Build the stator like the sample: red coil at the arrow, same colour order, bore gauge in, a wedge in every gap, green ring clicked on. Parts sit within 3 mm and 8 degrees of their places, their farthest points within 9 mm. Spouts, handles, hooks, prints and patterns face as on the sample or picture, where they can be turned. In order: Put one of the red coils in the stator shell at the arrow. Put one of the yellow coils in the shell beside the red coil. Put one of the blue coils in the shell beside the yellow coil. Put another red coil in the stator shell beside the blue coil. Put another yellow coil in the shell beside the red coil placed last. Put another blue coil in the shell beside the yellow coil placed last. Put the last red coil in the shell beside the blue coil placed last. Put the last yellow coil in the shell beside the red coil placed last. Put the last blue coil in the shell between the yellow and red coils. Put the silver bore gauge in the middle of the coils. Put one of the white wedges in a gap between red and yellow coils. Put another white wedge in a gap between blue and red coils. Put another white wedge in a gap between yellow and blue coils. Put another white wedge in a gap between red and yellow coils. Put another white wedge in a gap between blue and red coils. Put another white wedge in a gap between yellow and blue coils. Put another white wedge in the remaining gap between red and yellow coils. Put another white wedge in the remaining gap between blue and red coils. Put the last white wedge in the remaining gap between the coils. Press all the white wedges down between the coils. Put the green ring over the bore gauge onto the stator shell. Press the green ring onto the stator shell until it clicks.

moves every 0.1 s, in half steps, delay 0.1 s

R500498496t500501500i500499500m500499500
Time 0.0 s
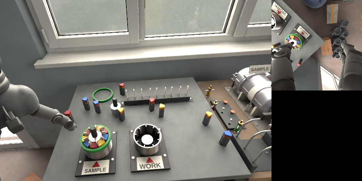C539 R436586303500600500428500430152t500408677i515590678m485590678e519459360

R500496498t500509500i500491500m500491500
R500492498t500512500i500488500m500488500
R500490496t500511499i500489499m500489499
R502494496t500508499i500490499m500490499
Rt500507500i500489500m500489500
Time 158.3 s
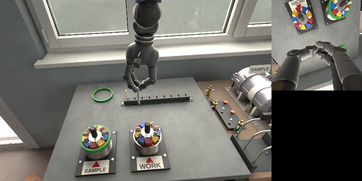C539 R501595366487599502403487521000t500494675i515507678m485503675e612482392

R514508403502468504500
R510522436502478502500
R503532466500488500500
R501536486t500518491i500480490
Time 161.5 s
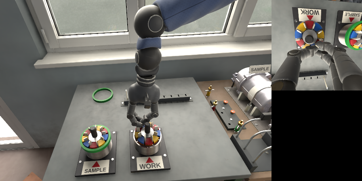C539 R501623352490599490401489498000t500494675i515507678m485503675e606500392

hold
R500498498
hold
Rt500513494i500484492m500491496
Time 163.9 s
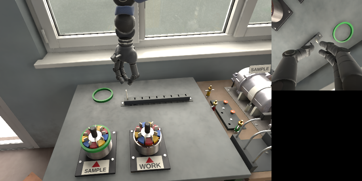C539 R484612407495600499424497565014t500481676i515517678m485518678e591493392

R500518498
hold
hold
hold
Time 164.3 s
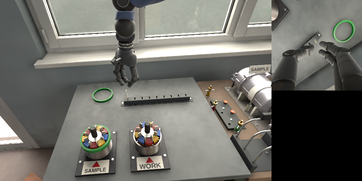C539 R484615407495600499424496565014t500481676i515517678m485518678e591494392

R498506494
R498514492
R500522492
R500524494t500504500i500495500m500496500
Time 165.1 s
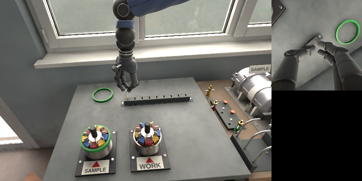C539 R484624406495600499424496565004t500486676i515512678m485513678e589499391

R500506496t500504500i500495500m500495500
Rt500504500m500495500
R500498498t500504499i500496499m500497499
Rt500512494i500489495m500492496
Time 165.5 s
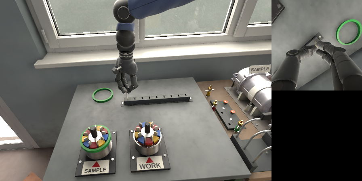C539 R484625406495600500424496565000t500490677i515508679m485508678e589500391

R500496498t500519489i500483491m500486492
R500482496t500520489i500481490m500486493
R500466496i500481491m500487494e498478504
R500438494
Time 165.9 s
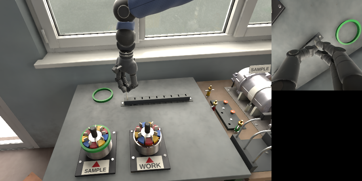C539 R484622406494600500424496565000t500493674i515507678m485503675e590498391

R504416488
R513400466502502500500
R524402443502502500500e536450505
R533420419504500502500e542432504
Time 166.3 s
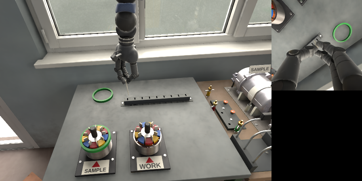C539 R487603400494600501425494565000t500493675i515507678m485502675e597487392

R542442400504502502500
R548468388504502502500
R550488384504502502500
R550498382504500502500
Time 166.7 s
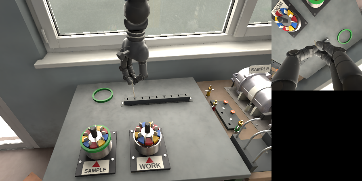C539 R497594377491599506426489566000t500493675i515507678m485502675e607481393

R548500382504500502500
R542500394502502502500e498452498
R535502415502502502500e488440498
R524512441e498488500
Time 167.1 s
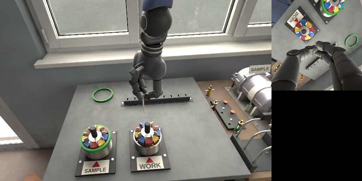C539 R506594356488599510427484566000t500493675i515507678m485502675e607475392

R515532465500500500500e500526504
R507538486
R500532496t500518491i500481490
R498518498
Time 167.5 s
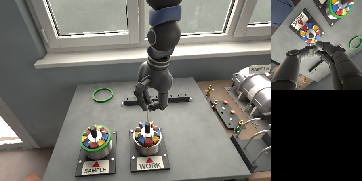C539 R508602352488599510427485566000t500493675i515506678m485502675e606480393

hold
hold
hold
R498500496500504504500
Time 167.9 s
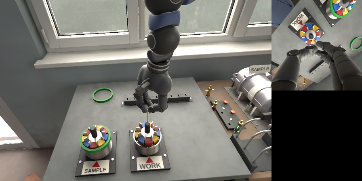C539 R508603351488599510427484566000t500493675i515507678m485503675e606481393

R498504496500508506500
R500506496500506506500
R498506496
R498508498498502502500
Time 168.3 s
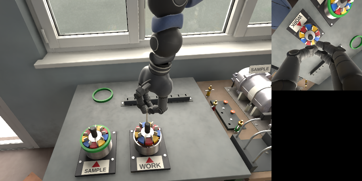C539 R508604351485598511430482569000t500493675i515507678m485503675e608483393

R498512500496502500500
R498514506490500498500
R498514510484500499500
R500508508
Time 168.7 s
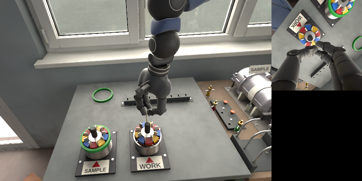C539 R508608353486599503430488571000t500493675i515507678m485503675e612486392

R500502502496500500500
hold
hold
R500510498500496500500i500480490
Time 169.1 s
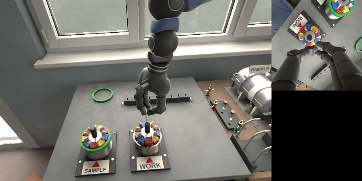C539 R508608353486599502430489571000t500493675i515507678m485503675e613486392

R500524500500490500500
R500530500500490500500
R500530498500490500500e504516500
R498528496e500514500
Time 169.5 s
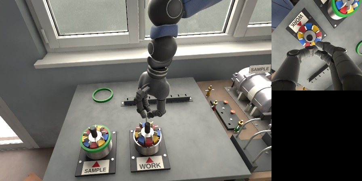C539 R508614354486599500425489566000t500493675i515506678m485503675e613490392

R498526498500496500500
R500522496
R500516496
R500510496
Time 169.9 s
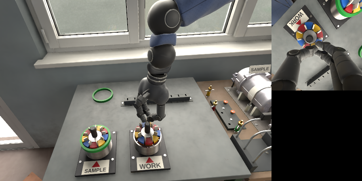C539 R508619354486599500424490564000t500493675i515506678m485503675e612493392

R500506498
hold
hold
hold
R500498496500496500500t500509496i500489495m500494497
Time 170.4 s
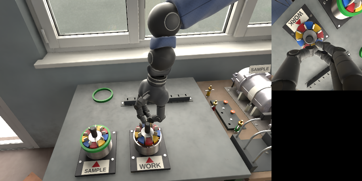C539 R508620354486599500424489564000t500493675i515506678m485503675e612493392

R500496496502490500500t500501500i500499500m500499500
R498496498502490500500t500499500i500501500m500501500
R498496498502490500500
R500486496t500499499i500501499m500501499
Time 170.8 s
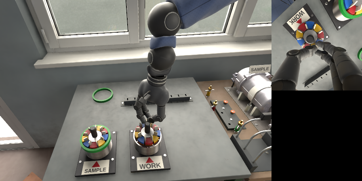C539 R508620354486599500420489559000t500491675i515509678m485504676e612493392

R500472496t500498499i500502499m500502499
R500450496t500488500i500513499m500513501e508466502
R498436494500498498500t500479502i500522500m500523503
R495446484502492494500t500478502i500522501m500525503
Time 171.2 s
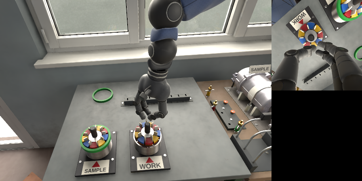C539 R508610353486599500419489558014t500480675i515519678m485515676e613486392

R493468468502486488500t500485501m500518501
R488486456503480484500i500506500m500510500
R488502452503478484500t500497500
R493526466504486488500
